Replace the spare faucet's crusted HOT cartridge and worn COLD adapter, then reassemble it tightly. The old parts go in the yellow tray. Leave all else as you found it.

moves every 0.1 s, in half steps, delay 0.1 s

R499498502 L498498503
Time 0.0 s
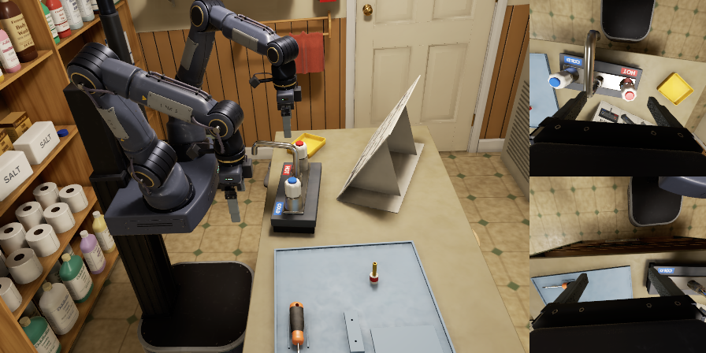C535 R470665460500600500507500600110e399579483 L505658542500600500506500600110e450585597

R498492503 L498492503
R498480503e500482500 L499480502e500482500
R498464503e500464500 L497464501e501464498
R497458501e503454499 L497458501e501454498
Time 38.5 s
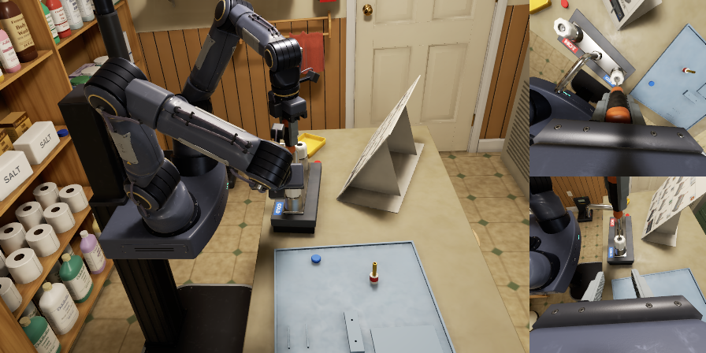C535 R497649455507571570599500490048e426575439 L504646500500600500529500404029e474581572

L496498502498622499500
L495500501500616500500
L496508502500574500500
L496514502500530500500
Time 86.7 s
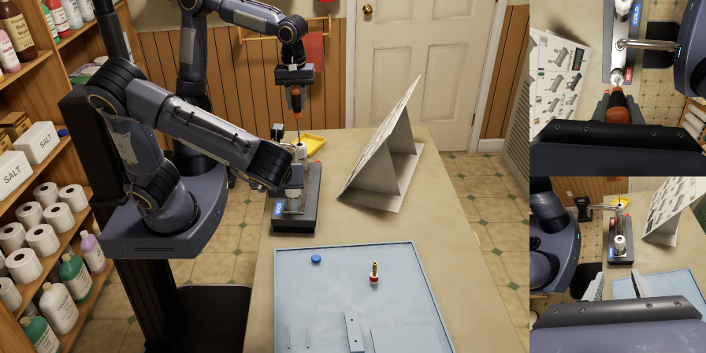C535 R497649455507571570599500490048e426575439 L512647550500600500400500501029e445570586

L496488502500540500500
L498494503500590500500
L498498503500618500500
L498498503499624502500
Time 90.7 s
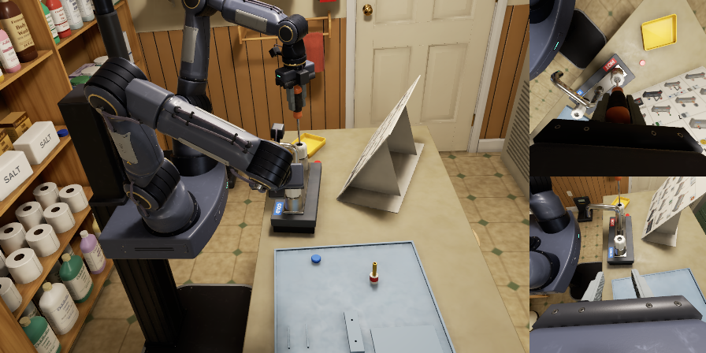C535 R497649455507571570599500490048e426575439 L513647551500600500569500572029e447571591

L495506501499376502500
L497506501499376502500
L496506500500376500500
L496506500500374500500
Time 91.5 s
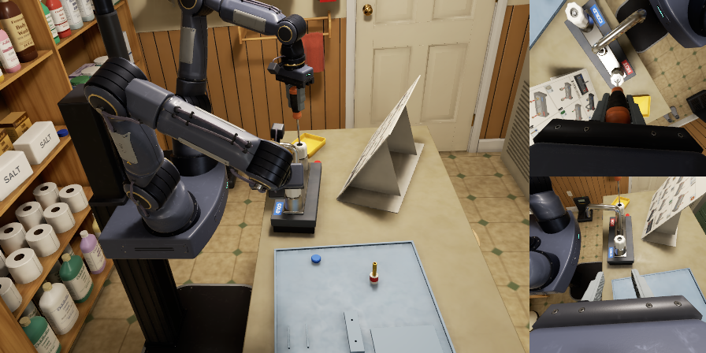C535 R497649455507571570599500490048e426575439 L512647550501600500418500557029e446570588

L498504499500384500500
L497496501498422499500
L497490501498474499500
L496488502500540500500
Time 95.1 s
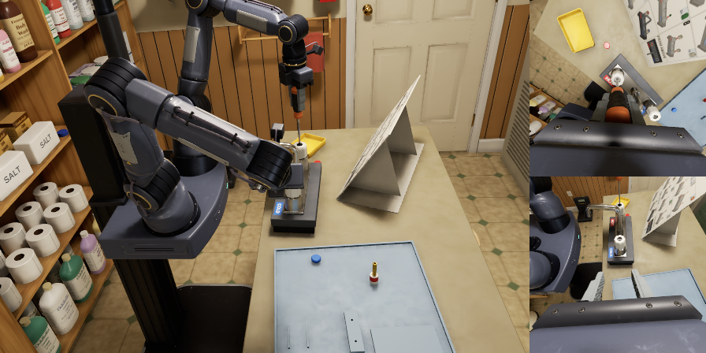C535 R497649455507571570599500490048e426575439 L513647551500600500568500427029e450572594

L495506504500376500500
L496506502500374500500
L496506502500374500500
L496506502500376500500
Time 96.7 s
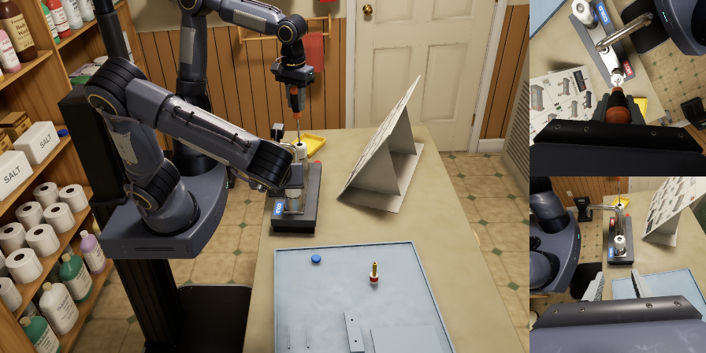C535 R497649455507571570599500490048e426575439 L512647550500600500412500548029e446570587

L497504501498382499500
L497496501498422499500
L496490502498474499500
L496488502500540500500
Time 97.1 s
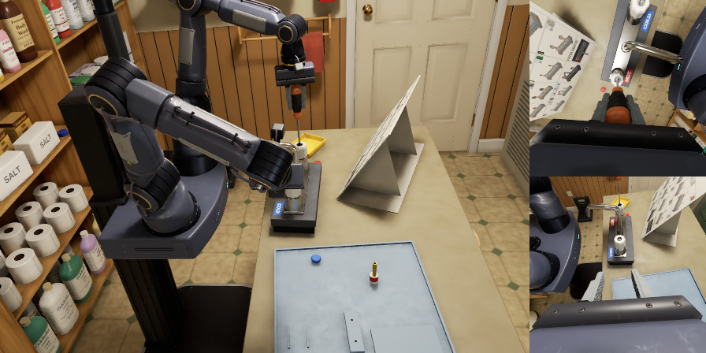C535 R497649455507571570599500490048e426575439 L512646550500600500400500497029e444569586

L496492502500590500500
L498498503500616500500
L498500503500620500500
L498500503500620500500
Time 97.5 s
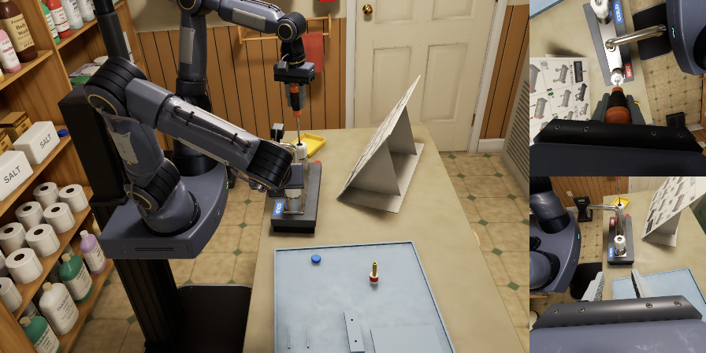C535 R497649455507571570599500490048e426575439 L512646550500600500423501563029e445570588

L496498502500624500500
L498498503500622500500
L498498503500622500500
L500498504500624500500
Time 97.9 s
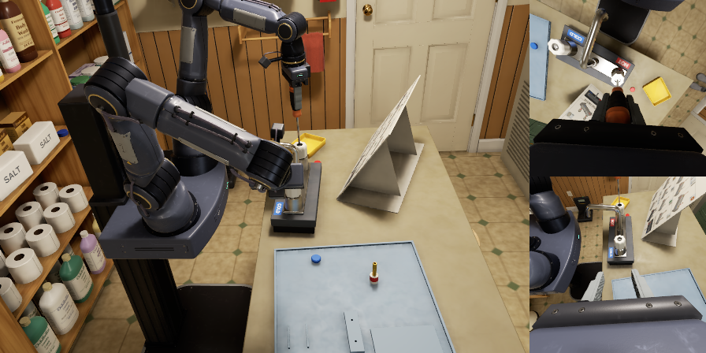C535 R497649455507571570599500490048e426575439 L512646551500600499498501600029e446570590

L499498502500624500500
L499498502500622500500
L499500502500624500500
L501500503500624500500
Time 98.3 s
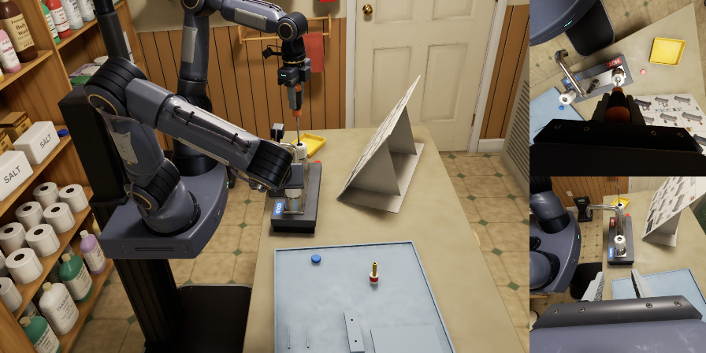C535 R497649455507571570599500490048e426575439 L512646551499600500576501565029e447571592

L502498501501622498500
L500498500501622498500
L500498500500620500500
L500498500500620500500
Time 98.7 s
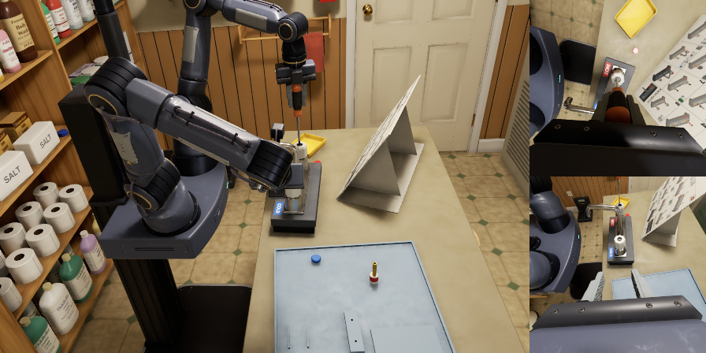C535 R497649455507571570599500490048e426575439 L513646551500600501599500485029e449572593

L500498500500622500500
L498498499500626500500
L497500501500624500500
L498500499500624500500
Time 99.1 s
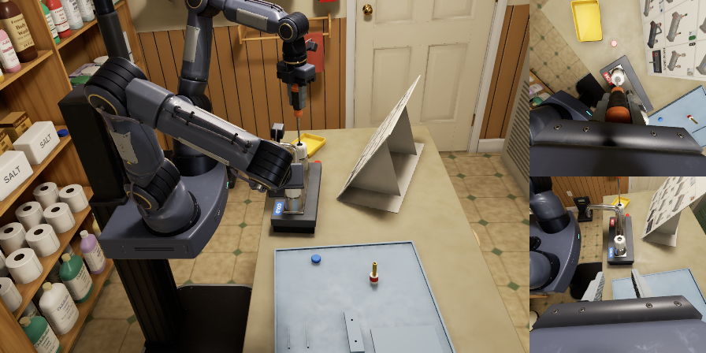C535 R497649455507571570599500490048e426575439 L513646551500600501552501415029e450572594

L497500498500612500500
L497506498500574500500
L497512501500532500500e500500496
L499510502
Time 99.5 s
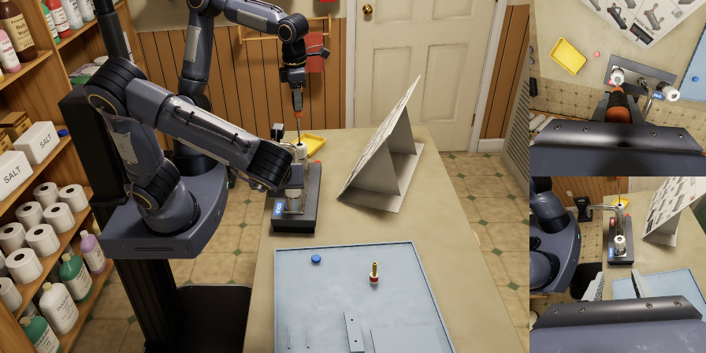C535 R497649455507571570599500490048e426575439 L513647550500600501501501400029e450573595

hold
hold
L498506503500452500500
L498506503500404500500
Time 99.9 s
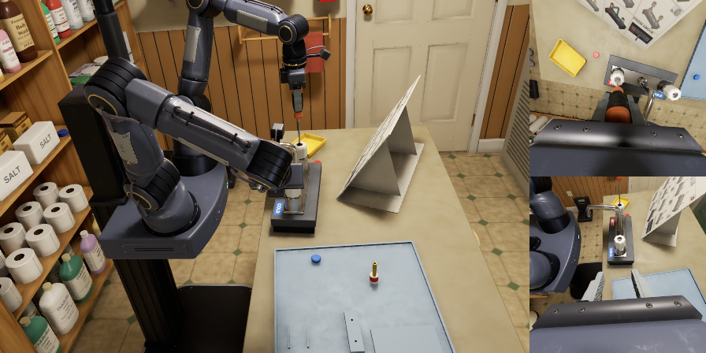C535 R497649455507571570599500490048e426575439 L513647550500600501511501401029e450573594

L497506505500378500500
L497506505500374500500
L495506504500374500500
L495506504500372500500
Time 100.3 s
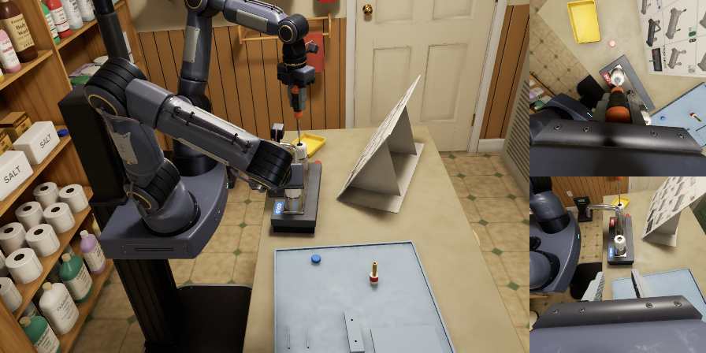C535 R497649455507571570599500490048e426575439 L513647551500600500583500444029e449572593

L496506502500376500500
L496506502499376502500
L496506502500376500500
L495506501500374500500
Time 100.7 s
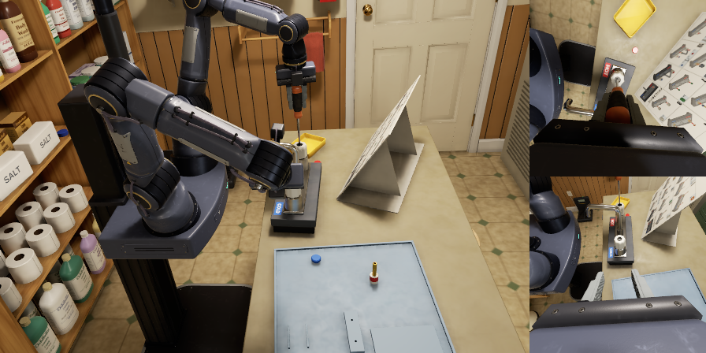C535 R497649455507571570599500490048e426575439 L513647551500600500597500526029e448571592

L495506501500376500500
L495506501498376499500
L495506501498372499500
L496506500500374500500
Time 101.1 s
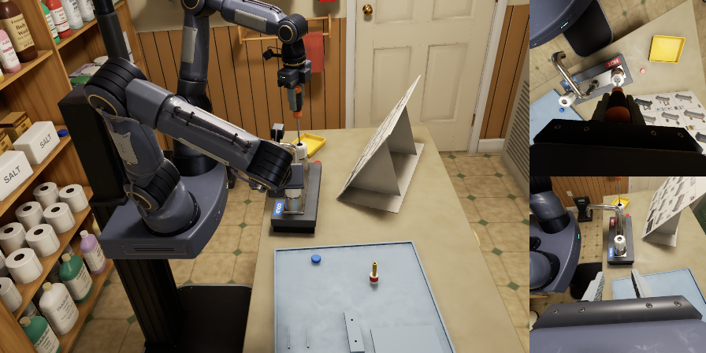C535 R497649455507571570599500490048e426575439 L512647551500600500543500590029e447571591

L496506500499376502500
L496506500497376501500
L496506500498374499500
L497506498500374500500
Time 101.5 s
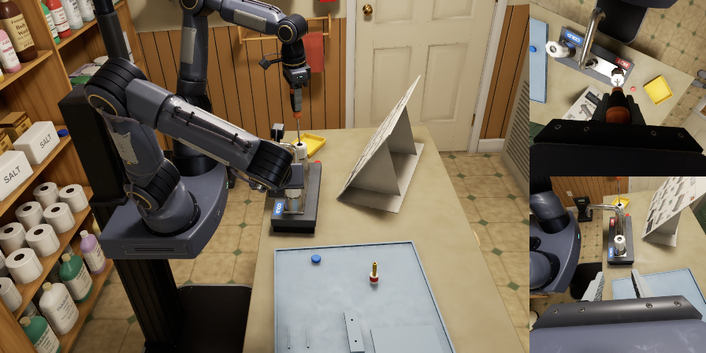C535 R497649455507571570599500490048e426575439 L512647551500600500460500592029e446570589

L498506499500372500500
L498506499498374499500e494496482
L497506501498374499500
L498504499498382499500
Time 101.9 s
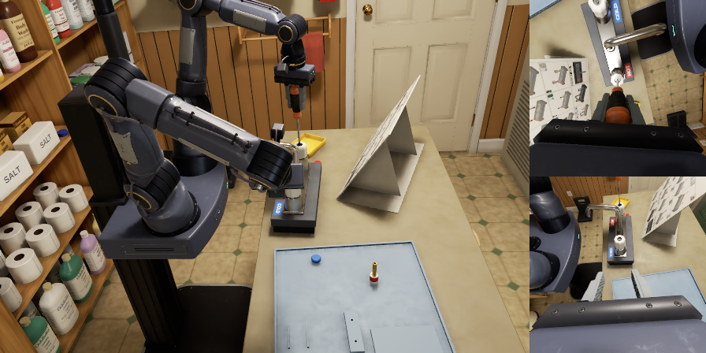C535 R497649455507571570599500490048e426575439 L512647550500600500404500528029e445570586

L499498502500422500500
L499490502500476500500
L496490502500540500500
L495492501500590500500
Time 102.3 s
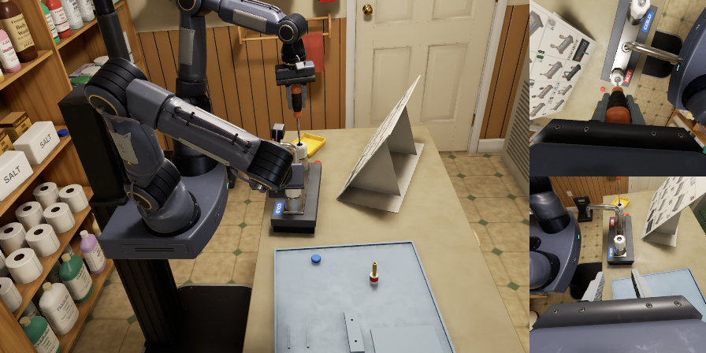C535 R497649455507571570599500490048e426575439 L512646550500600500400500507029e444569586

L496498502500616500500
L498498503500624500500
L497500505499620502500
L497498505499622502500
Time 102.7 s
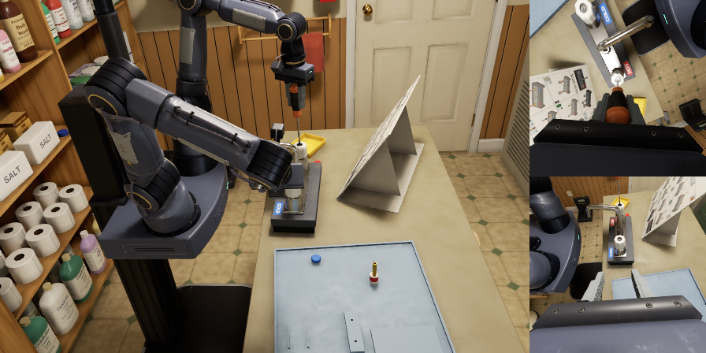C535 R497649455507571570599500490048e426575439 L512646550500600500438500579029e445570588

L498498503500622500500
L498498503500622500500
L498500503500624500500
L501498503500624500500
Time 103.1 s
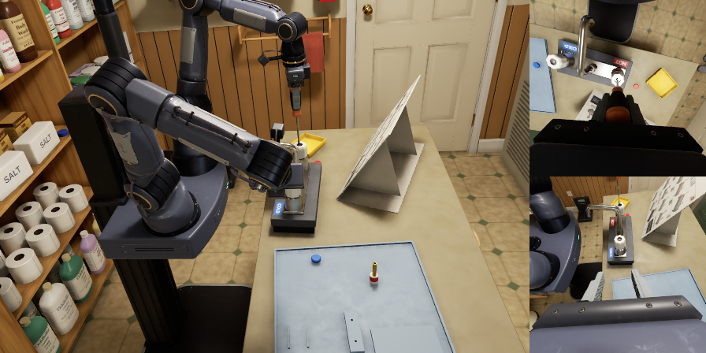C535 R497649455507571570599500490048e426575439 L512646551499600500520500598029e446571590

L501498503500622500500
L501498503500624500500
L499500502500624500500
L500498500498624499500
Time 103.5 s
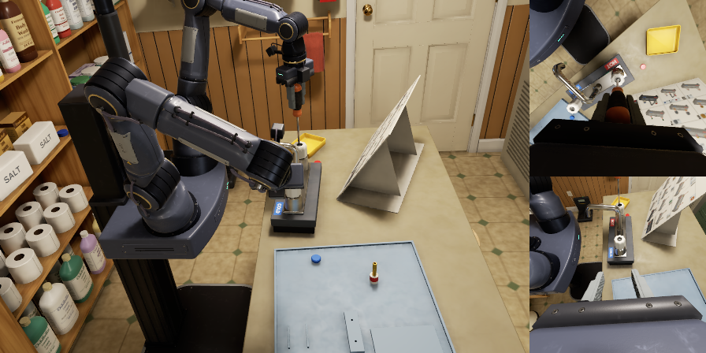C535 R497649455507571570599500490048e426575439 L513646551499600500587501549029e448571592

L500498500500624500500
L500498500500622500500
L500500500500622500500
L500498500498622499500
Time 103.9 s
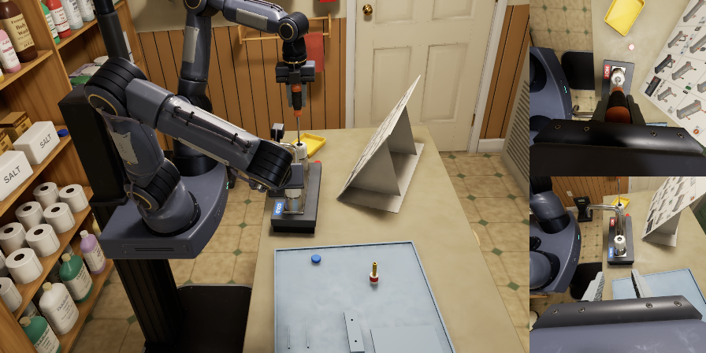C535 R497649455507571570599500490048e426575439 L513646551499600501593501464029e449572593

L498498499498622499500
L497498501500624500500
L497500501500622500500
L498500499500616500500e502500501
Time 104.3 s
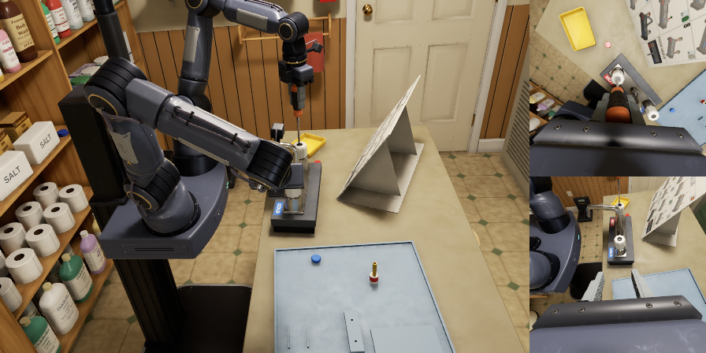C535 R497649455507571570599500490048e426575439 L513646551500600500533501406029e450573595

L498508499500574500500
L497512498500530500500
L496512502
L496506502
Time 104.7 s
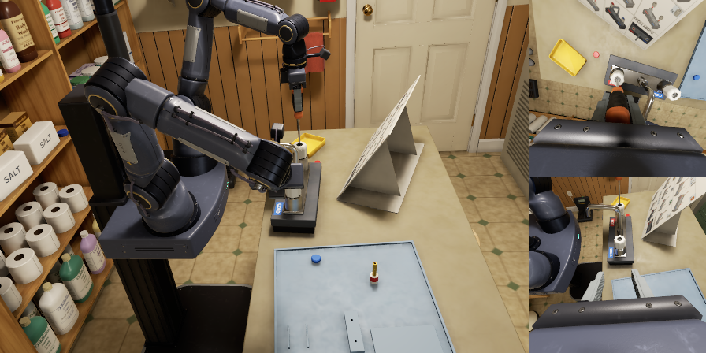C535 R497649455507571570599500490048e426575439 L513647550500600501501501400029e450572594

L498506503500500500500
hold
L499506502500492500500
L498506503500454500500
L498506503500410500500
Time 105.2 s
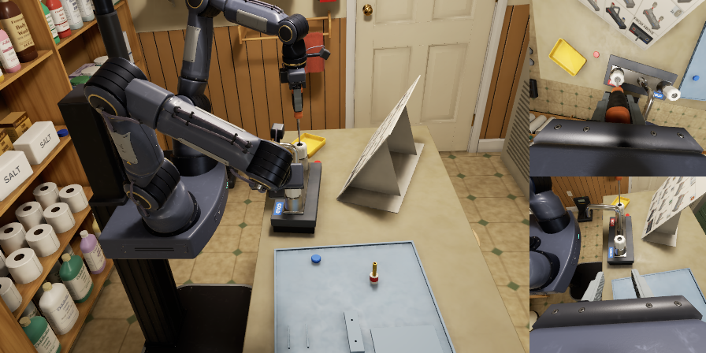C535 R497649455507571570599500490048e426575439 L513647550500600500511500401029e450572594

L498506503500386500500
L498506503500382500500
L497506505500382500500
L495506504500380500500
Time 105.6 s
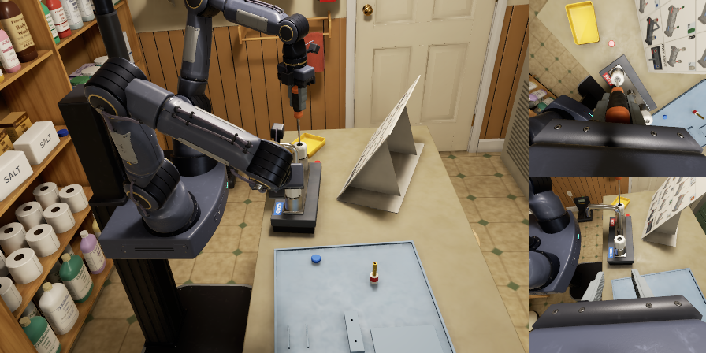C535 R497649455507571570599500490048e426575439 L513647551500600500579500439029e449572593

L495506504500382500500
L495506504500382500500
L496506502500380500500
L495506501500382500500
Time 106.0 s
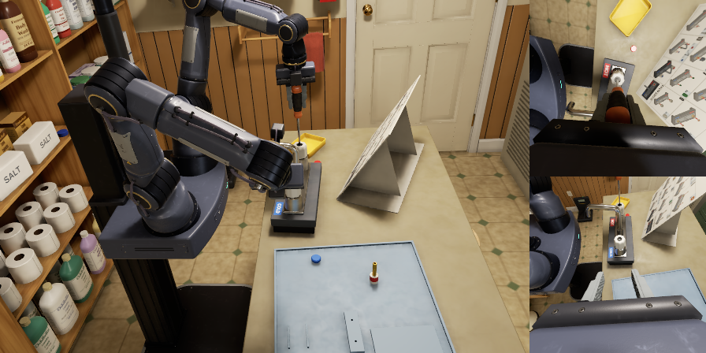C535 R497649455507571570599500490048e426575439 L513647551500600500599500516029e448571592

L495506501500380500500
L495506501499380502500
L495506501497380501500
L495506501500382500500
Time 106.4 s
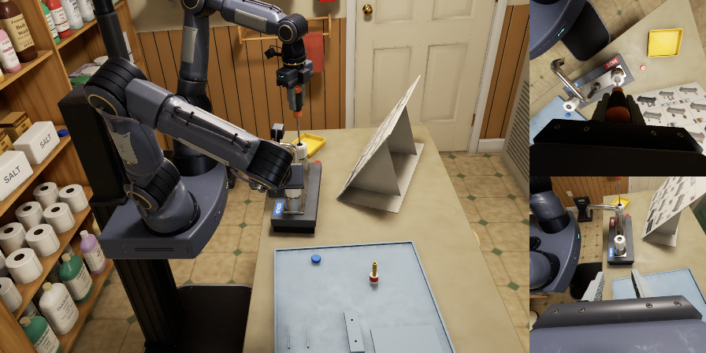C535 R497649455507571570599500490048e426575439 L512647551500600500554500584029e447571591

L496506500500382500500
L496506500499380502500
L496506500497380501500
L496506500498380499500
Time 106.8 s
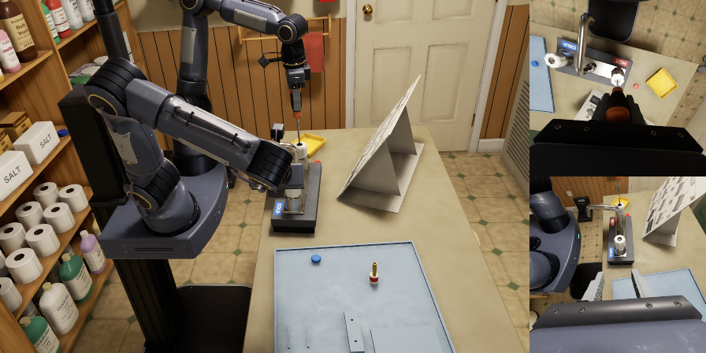C535 R497649455507571570599500490048e426575439 L512647551500600500476500597029e446570589

L496506500500380500500
L498506499499380502500
L498506499497382501500e494496482
L498506499498382499500
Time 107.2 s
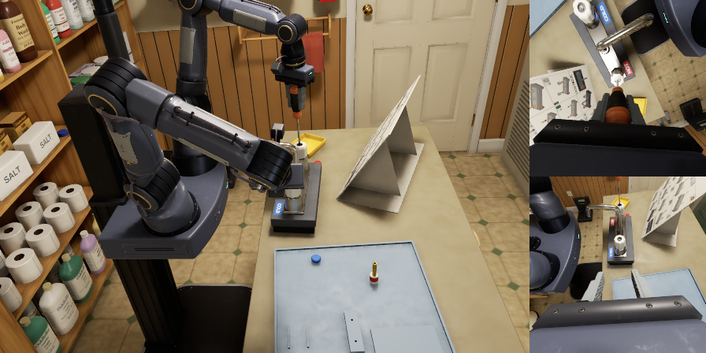C535 R497649455507571570599500490048e426575439 L512647550500600500412500548029e445570587

L498506499500382500500
L500506500500388500500
L499506502498426499500
L498506503498468499500
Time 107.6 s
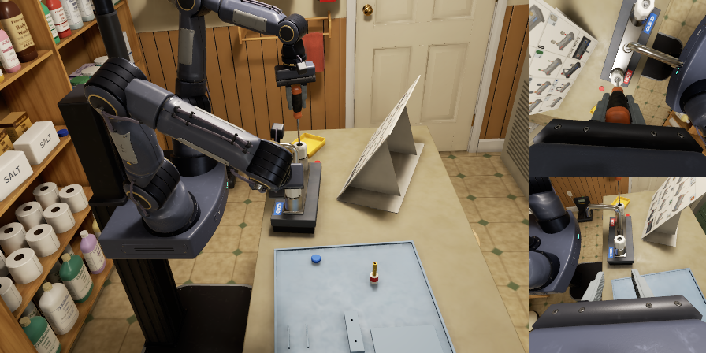C535 R497649455507571570599500490048e426575439 L512647550500600500402500481029e444569584

hold
hold
R502504527494492491514 L497482501
R507508554486482485500 L495458504
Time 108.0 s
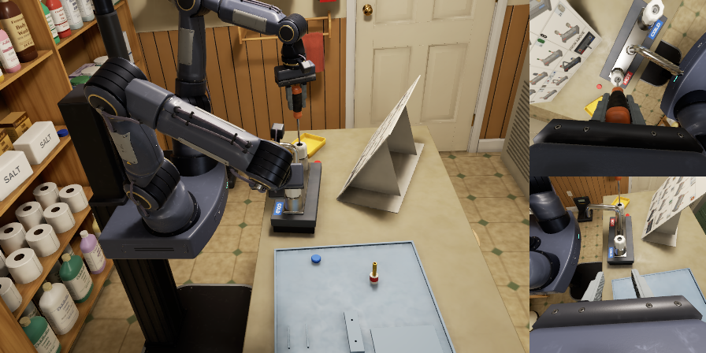C535 R497649457507572569600498492048e425575439 L512646550500600500403500478029e444569584

R511506582478474478500 L489442519500502500500
R514504597475468476500 L478444540500508500500
R514502604473464475500 L467452566500514500500
R515500607472462476500 L456458588500518500500
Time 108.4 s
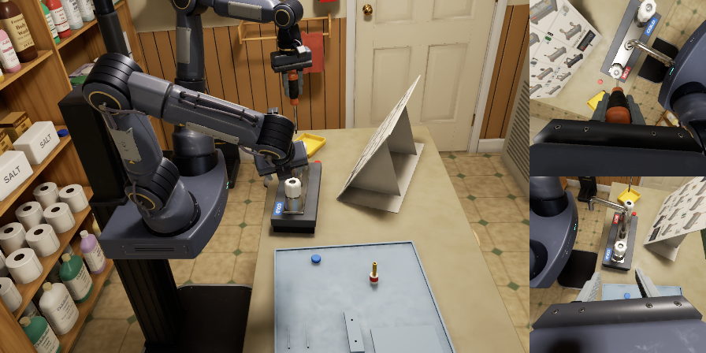C535 R501651478505582556596481519062e424573442 L508634559500600500401500484029e438569592

R515498607472460476500 L449464600500520500500
R516498608474458477500 L447466603500520500500
R517496606473458479500 L447472606502522501500
R517498604474458482500e566508519 L448476604502522501500
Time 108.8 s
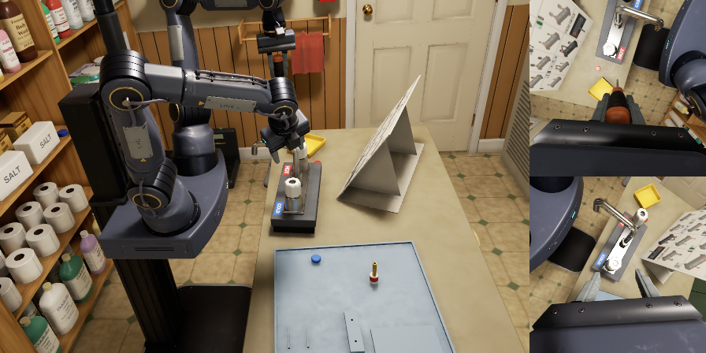C535 R504650497504590543585474547062e432573445 L499628578501600499400501497029e425573607

R516498605474456484500 L447478603502522501500
R516502605475456487500 L446478605502520501500
R515504603475456487500 L447480603502520501500e447538552
R515508603474454489500 L447482603500522500500e451542550
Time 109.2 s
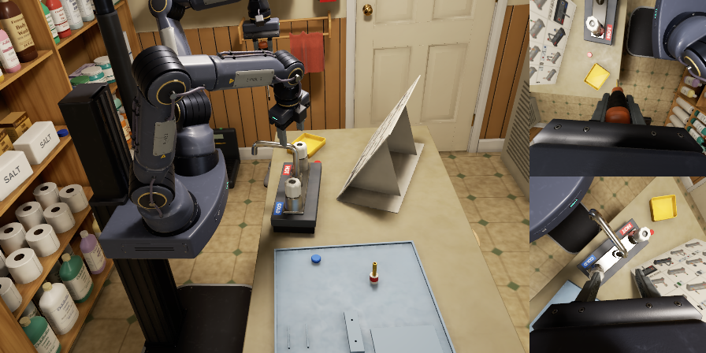C535 R507651518502596526563478575062e448576453 L488624599501600500401501512029e413581619

R515516603475454492500 L447484603500522500500e452542544
R516526601475456494500 L446488605502522501500e451534527
R515540595479458496500 L444490604502522501500e448518501
R512552584480462498500 L446492601502522501500e450502479
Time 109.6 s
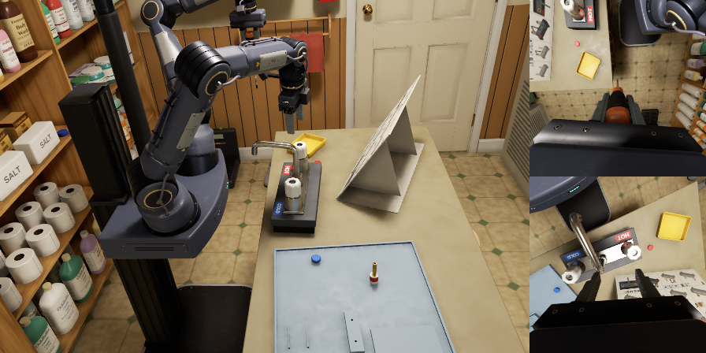C535 R511657542500600508532493594062e464582472 L476622623501600499405501530029e403588625

R508572568485468498500 L446496601502522501500e457492467
R507584551488474500500 L447504599502520501500e466486463
R504578528494484499500 L458514577502516501500e477488468
R501556510498494499500 L473520549502510501500e486496485
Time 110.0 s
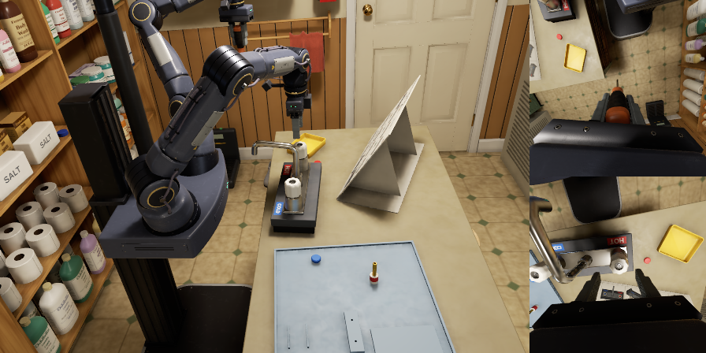C535 R513672551500600500517500599062e474591487 L467623640500600499409501541029e395586618

R497530501 L485514521500506500500e493502496
hold
R497500498
hold
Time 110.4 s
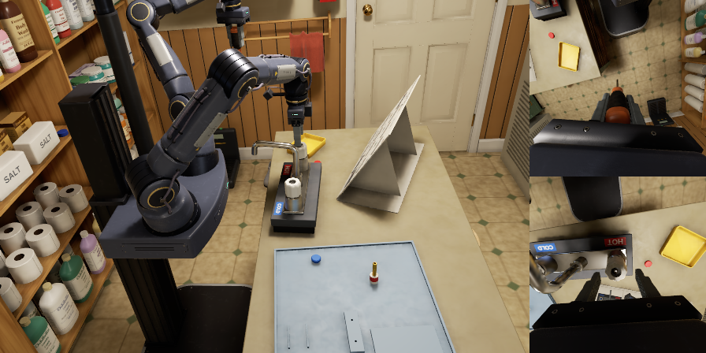C535 R513676551500600500517500599062e475592487 L466625643500600499410501543029e394586618

hold
hold
R498500496 L498498496
R497500493 L499498495
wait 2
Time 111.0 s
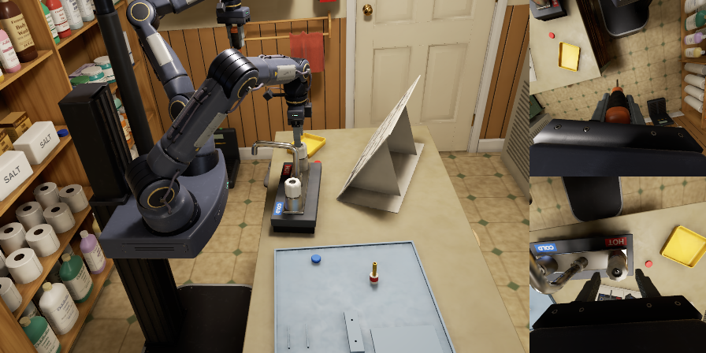C535 R512676551500600500517500599062e475592487 L466625642500600499410501543029e394586618

hold
R498520499
R498542496 L497498498
R498548496
